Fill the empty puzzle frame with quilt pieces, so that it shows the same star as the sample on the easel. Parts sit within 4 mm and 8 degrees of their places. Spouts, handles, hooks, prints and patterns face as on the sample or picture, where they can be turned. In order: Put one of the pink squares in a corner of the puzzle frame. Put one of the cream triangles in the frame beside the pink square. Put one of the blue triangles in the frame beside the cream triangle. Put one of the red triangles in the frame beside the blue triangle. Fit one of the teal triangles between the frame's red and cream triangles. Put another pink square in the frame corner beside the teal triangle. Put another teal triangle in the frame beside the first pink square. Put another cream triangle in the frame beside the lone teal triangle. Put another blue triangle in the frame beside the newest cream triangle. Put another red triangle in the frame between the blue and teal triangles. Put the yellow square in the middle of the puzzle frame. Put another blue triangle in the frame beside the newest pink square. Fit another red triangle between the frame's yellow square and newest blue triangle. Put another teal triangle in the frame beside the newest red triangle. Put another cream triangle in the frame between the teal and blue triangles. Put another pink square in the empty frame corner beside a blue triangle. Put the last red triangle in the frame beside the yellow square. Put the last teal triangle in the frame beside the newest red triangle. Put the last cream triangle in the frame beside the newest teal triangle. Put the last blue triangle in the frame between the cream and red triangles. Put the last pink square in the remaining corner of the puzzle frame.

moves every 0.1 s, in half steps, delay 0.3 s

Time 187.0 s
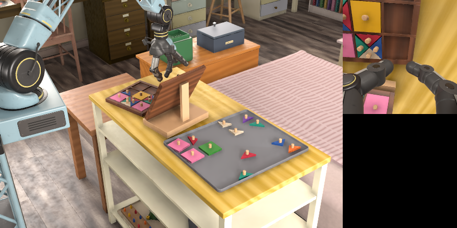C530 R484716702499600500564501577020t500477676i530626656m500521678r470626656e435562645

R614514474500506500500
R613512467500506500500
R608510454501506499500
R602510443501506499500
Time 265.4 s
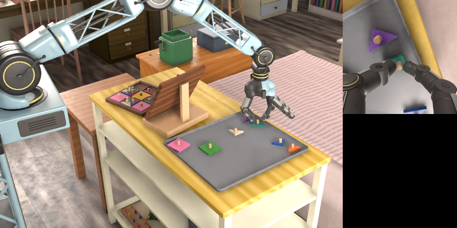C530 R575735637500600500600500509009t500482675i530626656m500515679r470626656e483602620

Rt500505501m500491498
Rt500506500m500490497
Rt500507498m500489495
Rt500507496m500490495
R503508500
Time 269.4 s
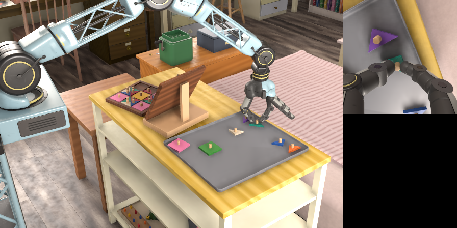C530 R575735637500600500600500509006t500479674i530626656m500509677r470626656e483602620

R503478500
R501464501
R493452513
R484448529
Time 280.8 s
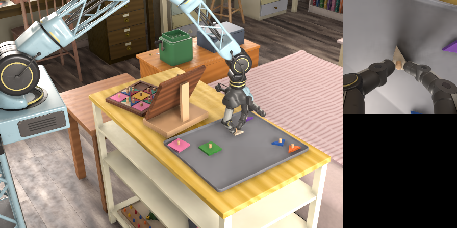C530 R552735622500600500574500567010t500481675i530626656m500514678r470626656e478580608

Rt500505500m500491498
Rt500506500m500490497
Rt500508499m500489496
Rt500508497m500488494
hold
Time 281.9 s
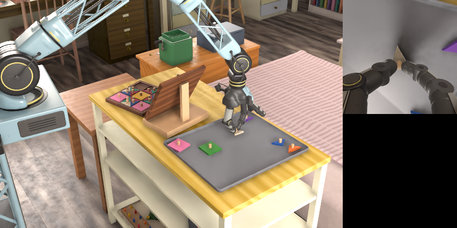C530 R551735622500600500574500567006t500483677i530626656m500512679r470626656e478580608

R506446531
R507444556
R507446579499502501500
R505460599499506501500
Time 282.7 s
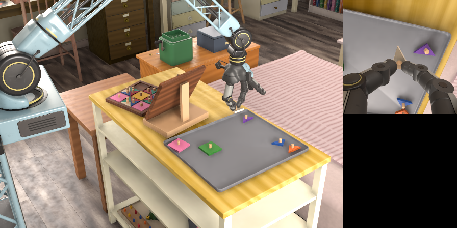C530 R552716638500600500575500566006t500483677i530626656m500512679r470626656e470573614

R471512611500512500500
R459514605501512501500
R449514601503512500500e454496556
R439514592501512499500e447488555
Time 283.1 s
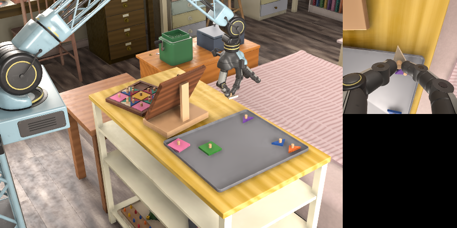C530 R549715661500600500580500560006t500483677i530626656m500512679r470626656e466577626

R428512586500512500500
R419510575500514500500
R412508565500514500500
R403508557501514501500
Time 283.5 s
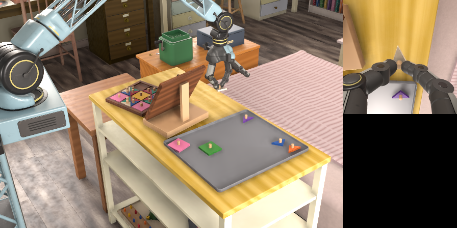C530 R538717682500600500585500553006t500483677i530626656m500512679r470626656e458580639

R401506554501512501500
R399508547500512500500
R398508546500512500500
R396510544499510501500
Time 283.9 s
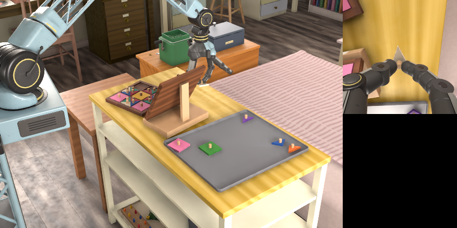C530 R520718696500600500590500544006t500483677i530626656m500512679r470626656e447576647

R397512540500510503500
R397514540500508503500
R402516538500506500500
R412520537e433486524
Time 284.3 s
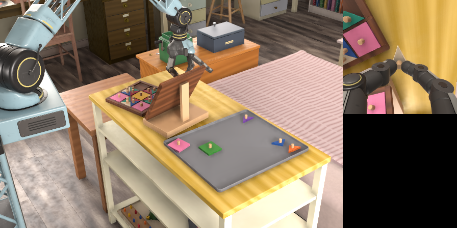C530 R498719705500600500593500536006t500483677i530626656m500512679r470626656e434572653

R426522531e444492521
R448522522e461494515
R465522513500500503500
R483520509
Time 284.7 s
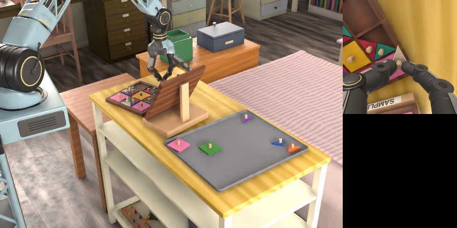C530 R477722713500600500595500532006t500483677i530626656m500512679r470626656e422569659

R494514506
hold
hold
hold
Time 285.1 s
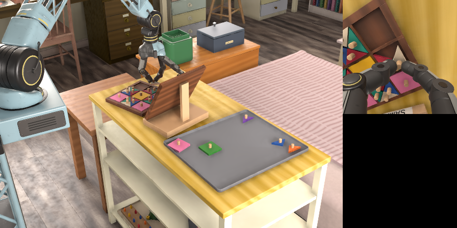C530 R468726716500600500595500532006t500483677i530626656m500512679r470626656e418571662

hold
R503512500
R504520499500498500500
R504524499
R503522500
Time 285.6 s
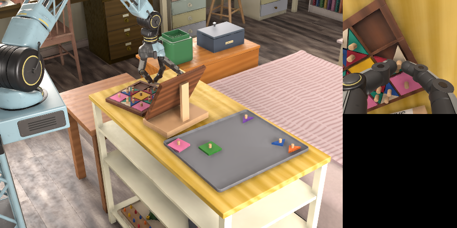C530 R468726716499600500595501532006t500483677i530626656m500512679r470626656e418571662

R501520499
R503520500
R503516500
R504512501
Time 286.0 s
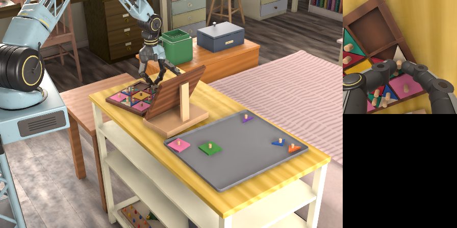C530 R469730716499600500594500533006t500483677i530626656m500512679r470626656e419573663

R504508501
R507506501
hold
hold
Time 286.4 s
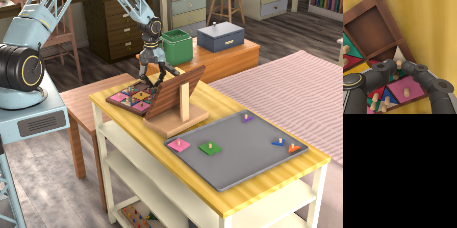C530 R469733716499600500594501533006t500483677i530626656m500512679r470626656e420575664

hold
Rt500487499m500507499
Rt500489498
Rt500490497m500507499
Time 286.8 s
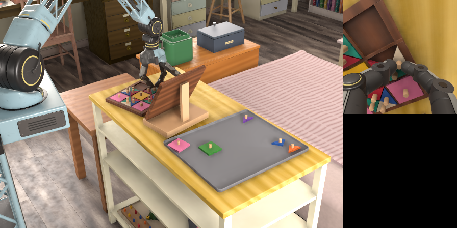C530 R469733716499600500594501533006t500483677i530626656m500512679r470626656e420575664

Rt500495499m500508500
Rt500501501m500504501
Rt500504501m500501501
hold
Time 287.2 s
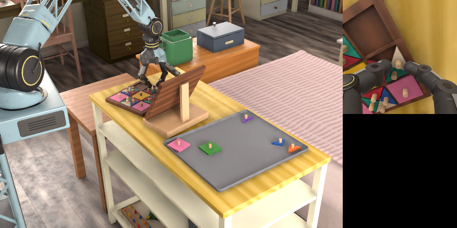C530 R469733716499600500595501533020t500474675i530626656m500518677r470626656e420575664

Rm500499500
Rt500502500
hold
hold
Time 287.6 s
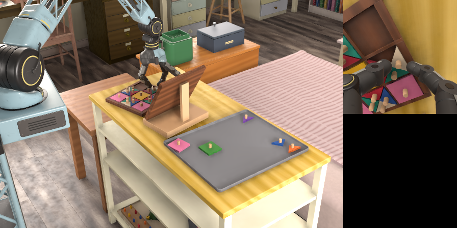C530 R469733716499600500595500533022t500475675i530626656m500521678r470626656e420575664

R501500501
R501494501
R503480500
R504470499
R513464496
R525468488
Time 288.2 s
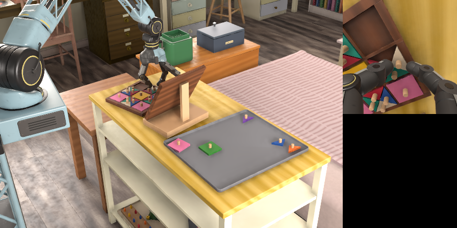C530 R469732716499600500594500533020t500477675i530626656m500521678r470626656e420575664

R555468478
R579470468
R595474459
R604478456
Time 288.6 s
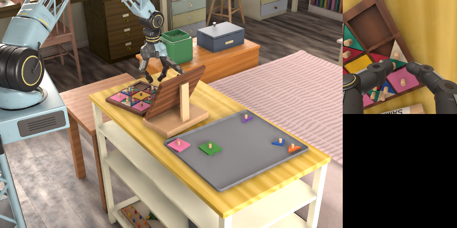C530 R472725715500600500594500533020t500477675i530626656m500521678r470626656e420570661

R608484454
R611490454
R610498453499500499500
R608504451e545512477
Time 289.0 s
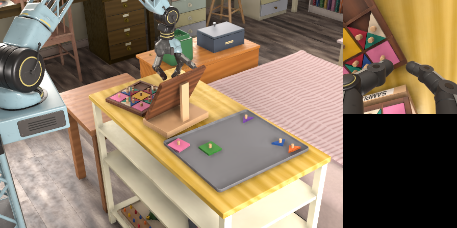C530 R490719707499600500594501533020t500477675i530626656m500521678r470626656e429569655

R607508450e548516474
R608514446e552518469
R605512440e553516465
R599510435e550512462
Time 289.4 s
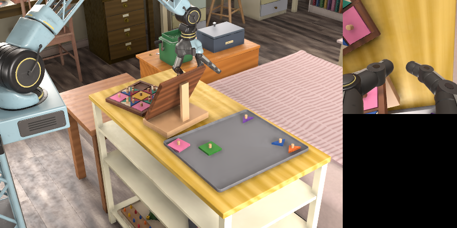C530 R512717697500600500594500533020t500477675i530626656m500521678r470626656e442573649

R592506428e546506458
R588506421e542500454
R581502414e539494451
R575500408e536492448
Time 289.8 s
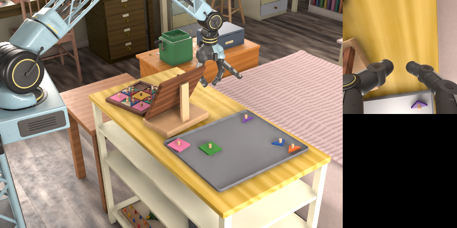C530 R533719685499600500594501533020t500477675i530626656m500521678r470626656e455580643

R570502404e533490446
R569504403e533492446
R568506401e533494446
R565508401e532496444
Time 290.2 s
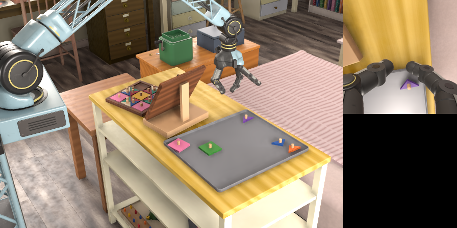C530 R550718668500600500594500533020t500477675i530626656m500521678r470626656e465583634

R563510400e532500444
R563510400e532502444
R563514400e532508444
R562518401
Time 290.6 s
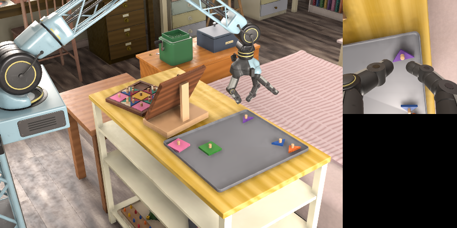C530 R564719647500600500594500533020t500477675i530626656m500521678r470626656e474585622

R562522401
R561522406
R554526413
R545526427
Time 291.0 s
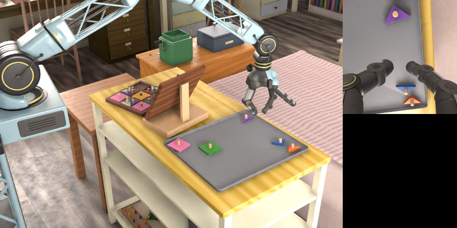C530 R576721626499600500594500533020t500477675i530626656m500521678r470626656e482591611

R536526446
R525524463
R515518481
R507512493
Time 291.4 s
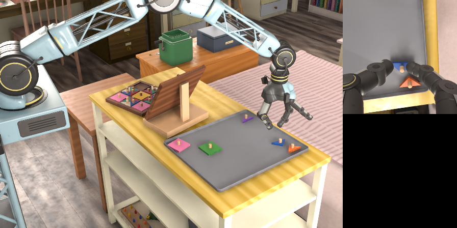C530 R587725608499600500594500533020t500477675i530626656m500521678r470626656e490599600

R503508500
hold
hold
R504512501500498500500
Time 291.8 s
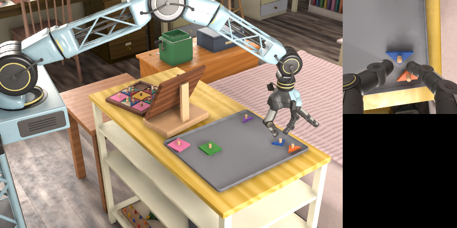C530 R590728602500600500594500533020t500477675i530626656m500521678r470626656e492603596

R506522500
R506530500500498500500
R504530501
R504526501
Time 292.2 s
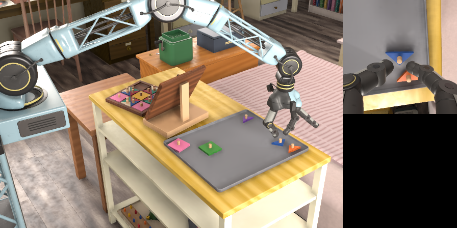C530 R590730602500600500594500534020t500477675i530626656m500521678r470626656e492604596

R504518501
R504510501
hold
hold
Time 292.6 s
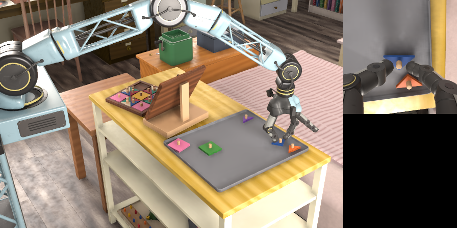C530 R591735602500600500594500534020t500477675i530626656m500521678r470626656e493607596

R503504500t500506500m500492500
hold
Rm500491499
hold
Rt500502500m500495499
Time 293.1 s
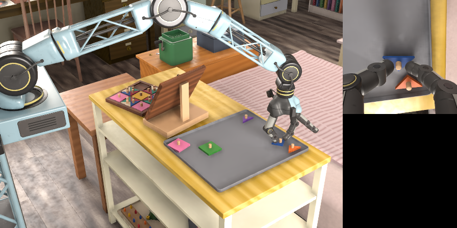C530 R591735602500600500594500534015t500479675i530626656m500517678r470626656e493608596

Rt500503500m500494499
Rt500505501m500492499
Rt500506500m500491498
Rt500507499m500490497
Rt500507498m500489496
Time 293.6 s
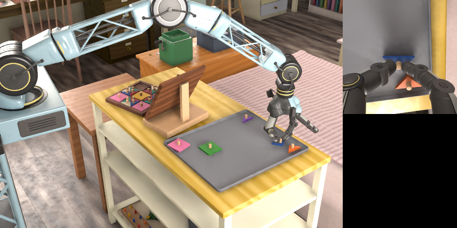C530 R591735602500600500594500534007t500482676i530626656m500512678r470626656e493608596

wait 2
Rt500487499m500508500
Rt500489498m500507499
Rt500490497
Rt500495499m500506500
Rt500501500m500503500
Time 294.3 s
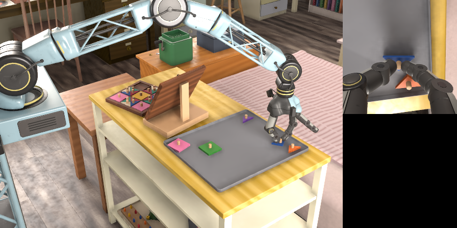C530 R591735602500600500594500534007t500482677i530626656m500512679r470626656e493608596

Rt500504501
hold
hold
Rt500502500
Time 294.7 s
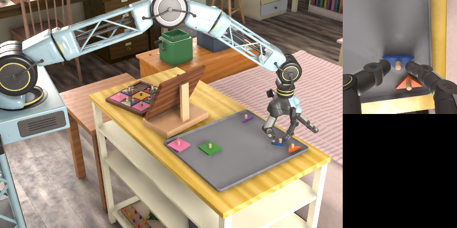C530 R591735602500600500594500534024t500472675i530626656m500520679r470626656e493608596

hold
hold
hold
R503506500
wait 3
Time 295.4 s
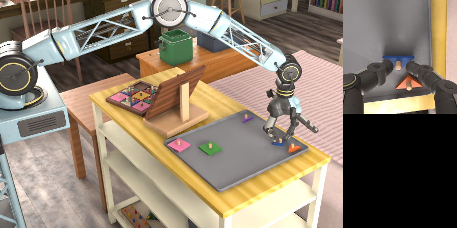C530 R591735602500600500594500534020t500477676i530626656m500520679r470626656e493608596

Rt500506500m500491500
hold
Rm500492499
hold
Rt500503500m500495499
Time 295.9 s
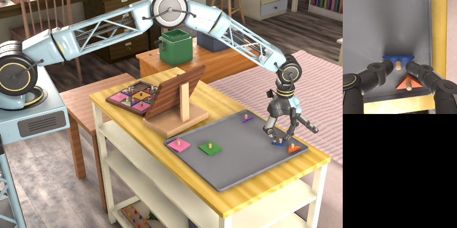C530 R591735602500600500594500534018t500478676i530626656m500519679r470626656e493608596

Rt500505500m500493498
Rt500506499m500491497
Rt500507499m500490496
Rt500507498m500488495
Rt500507497m500487494
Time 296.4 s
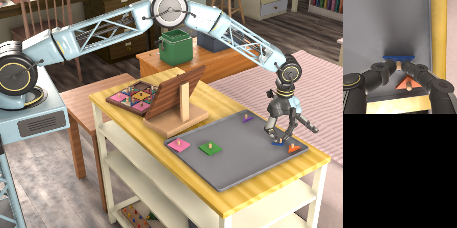C530 R591735602500600500594500534006t500483677i530626656m500512679r470626656e493608596

hold
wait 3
R503506503
hold
hold
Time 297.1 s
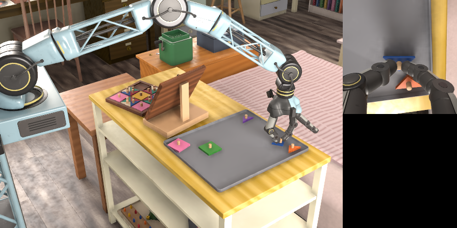C530 R591735602500600500594500534006t500483676i530626656m500512679r470626656e493608596

hold
R503502500
R503496500
R503480500
R503464503
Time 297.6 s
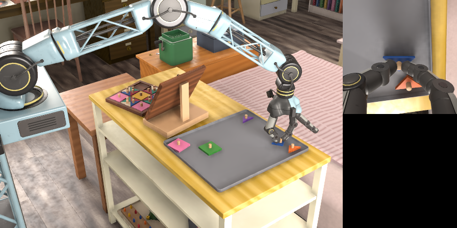C530 R591735602500600500594500534006t500483676i530626656m500512679r470626656e493608596

R496452513
R485448527
R473446551
R462450571499498501500
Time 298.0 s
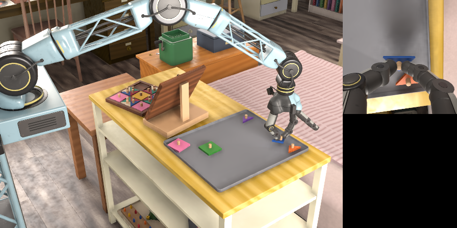C530 R591731602500600500594500534006t500483676i530626656m500512678r470626656e493605596

R452462587499496501500e453432555
R449474596
R448486600500494500500
R447496599499492501500
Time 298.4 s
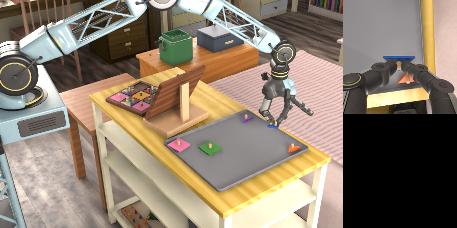C530 R585719612500600500594500535006t500483676i530626656m500512678r470626656e487594601

R445502600500492503500
R444508601500490503500
R444510601501490501500
R442512600500490500500
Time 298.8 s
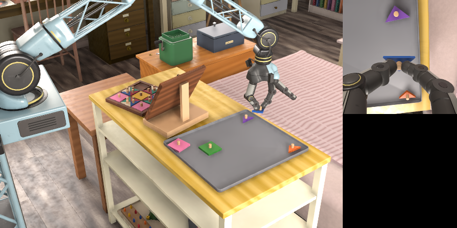C530 R574715631501600500592500539006t500483676i530626656m500512678r470626656e479586613

R444512599500488500500
R442514597500488500500
R439514594501488501500e454480547
R435512596501488501500e453480549
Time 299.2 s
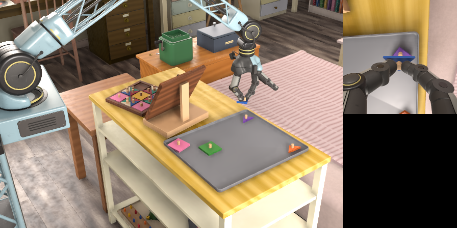C530 R561716652500600500589500545006t500483676i530626656m500512678r470626656e472583623

R432510593500488500500e451478545
R428506589500488500500
R421504582500488500500
R415500576500488500500
